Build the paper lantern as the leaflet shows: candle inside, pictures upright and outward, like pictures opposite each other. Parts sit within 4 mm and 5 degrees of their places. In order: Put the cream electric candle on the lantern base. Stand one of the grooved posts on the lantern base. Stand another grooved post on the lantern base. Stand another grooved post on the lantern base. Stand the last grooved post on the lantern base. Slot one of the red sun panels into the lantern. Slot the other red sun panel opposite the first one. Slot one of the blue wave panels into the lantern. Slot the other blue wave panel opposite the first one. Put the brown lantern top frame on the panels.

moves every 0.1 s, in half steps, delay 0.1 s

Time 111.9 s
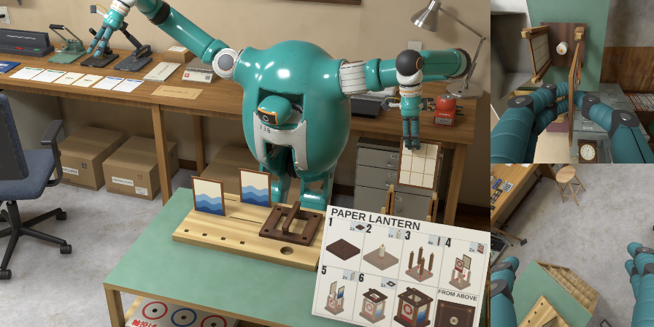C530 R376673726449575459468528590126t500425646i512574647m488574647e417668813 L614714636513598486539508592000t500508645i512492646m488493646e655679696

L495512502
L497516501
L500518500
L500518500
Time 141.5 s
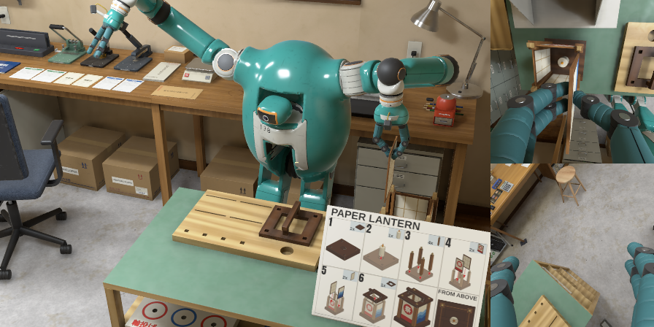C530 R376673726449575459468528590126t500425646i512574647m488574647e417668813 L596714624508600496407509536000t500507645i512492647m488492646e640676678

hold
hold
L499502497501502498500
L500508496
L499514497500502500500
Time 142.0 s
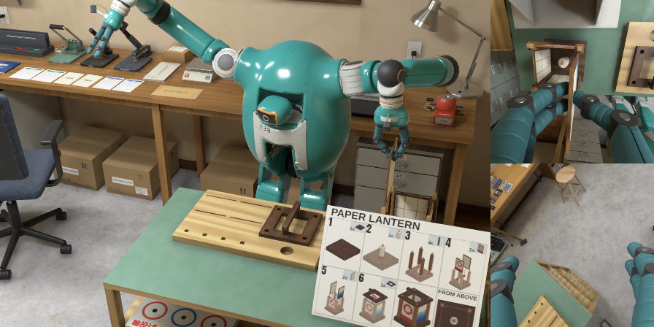C530 R376673726449575459468528590126t500425646i512574647m488574647e417668813 L596714624509600496408510537000t500507645i512492647m488492646e640677678

L500516500e504496505
L500518500
L500518500
hold
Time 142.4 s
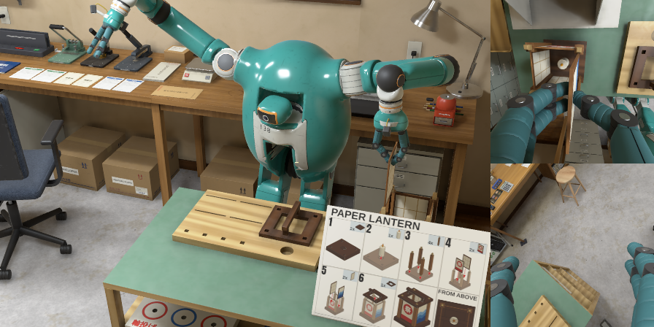C530 R376672727449575459468528590126t500425646i512574647m488574647e417667813 L595718624509600496408510537000t500507645i512492647m488492646e640677678

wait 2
L500500500
hold
L497502501500498500500
L497506501
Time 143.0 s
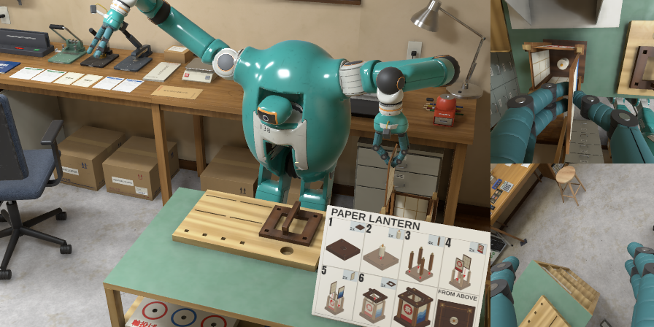C530 R376673726449575459468528590126t500425646i512574647m488574647e417667813 L596719623509600496408510537000t500507645i512492647m488492646e641677678

L497510501
L500512500t500483491i500516492
L500514500
L500514500
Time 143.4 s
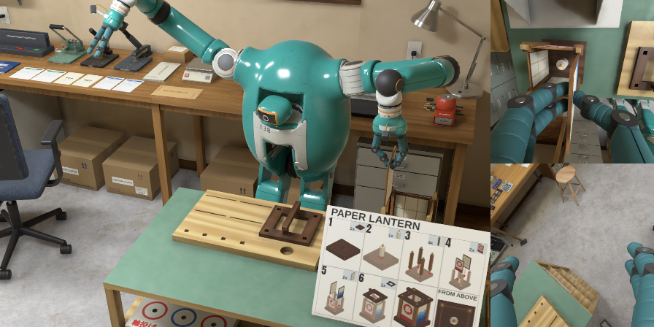C530 R376673726449575459468528591126t500425646i512574647m488574647e417667813 L595721624509600496407510537000t500507645i512492646m488492646e641677678

L500508500
hold
hold
L500514500t500484492i500515493m500513494
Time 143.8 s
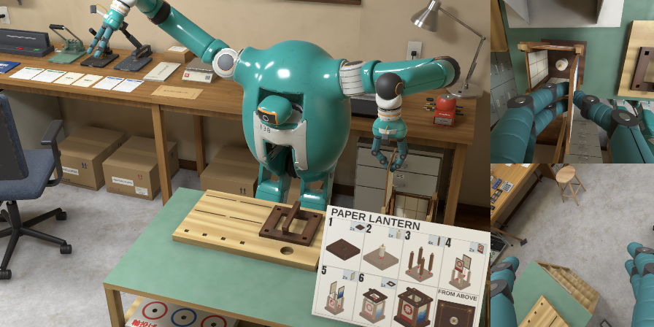C530 R376673726449575459468528590126t500425646i512574647m488574647e417667813 L595723624509600496407510536000t500507645i512492646m488492646e641678678

L500530500i500514493
L500544500t500485493i500513494m500512495
L500556500
L502568501
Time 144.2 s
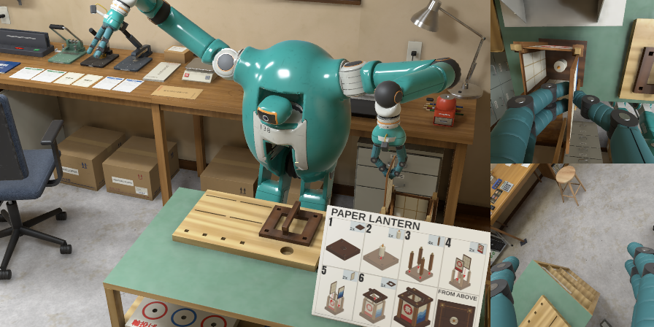C530 R376673726449575459468528591126t500425646i512574647m488574647e417667813 L595730623509600496407510536000t500508645i512492646m488492646e642679678

L502574501
L500576500t500486493
L500572500m500511495
L500562500i500512494
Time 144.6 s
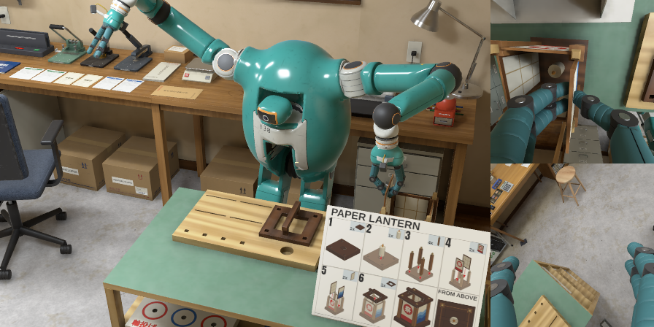C530 R376673726449575459468528590126t500425646i512574647m488574647e417667813 L595746624509600496407510536000t500508645i512492646m488492646e643683678

L500554500
L500542500
L500536500e497502496
L500528500
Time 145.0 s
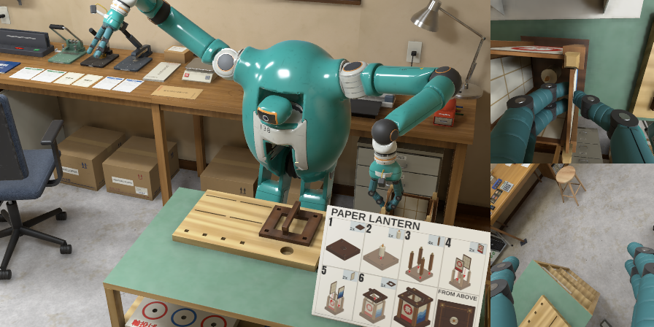C530 R376673726449575459468528590126t500425646i512574647m488574647e417667813 L595757624509600496407510536000t500508645i512492646m488492646e643686677

L500520500
L502512501
hold
L502506501502500501500
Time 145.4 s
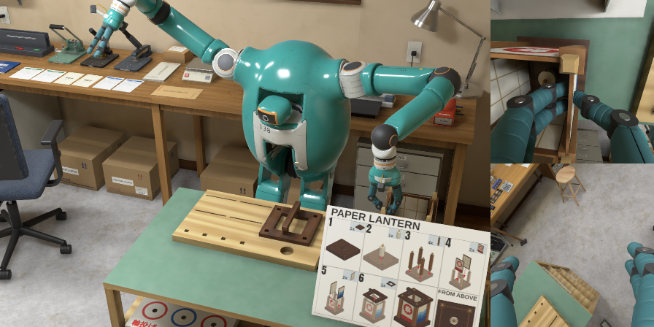C530 R376673727449575459468528590126t500425646i512574647m488574647e417668813 L595760623509600496407510536000t500507645i512492646m488492646e643686676

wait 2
Lt500490495i500509496m500509496
Lt500496499i500503499m500503499
Lt500501500i500499500m500499500
Lt500502500i500498500m500498500
Lt500503500i500497500m500497500
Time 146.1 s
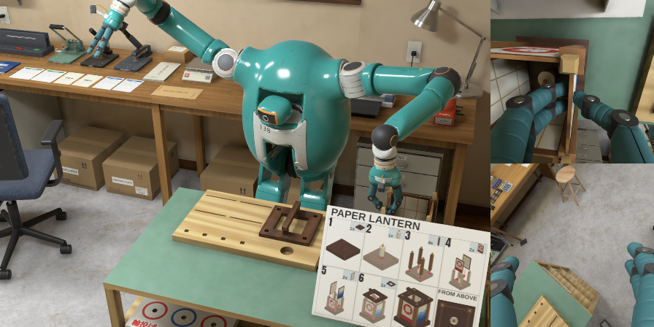C530 R376673726449575459468527591126t500425646i512574647m488574647e417668813 L595761623508600496407509537000t500508645i512491646m488491646e643686676

L500500500t500504500i500496500m500496500
Lt500509500i500493500m500493500
Lt500507500i500495500m500495500
hold
